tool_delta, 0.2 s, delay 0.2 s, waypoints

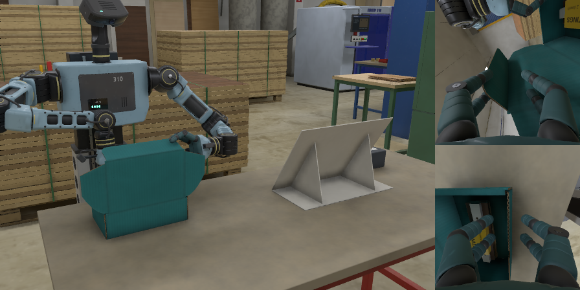R -342 502 1217, 7 99 -12, -48 14 87, 44, tips 19 -30 131, 19 30 131, -19 30 131, -19 -30 131. L -137 368 1185, -78 -7 -62, 18 93 -33, 44, tips 19 30 131, 19 -31 131, -19 -31 131, -19 43 131. Base. Camera 1388, 0 28 96, 100 0 0

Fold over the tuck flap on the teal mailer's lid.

R579460428491469502501t500500500i500499500m500501500r500500500 L484484427492502464501t500499501i500500500m500503500r500488500 B500500500
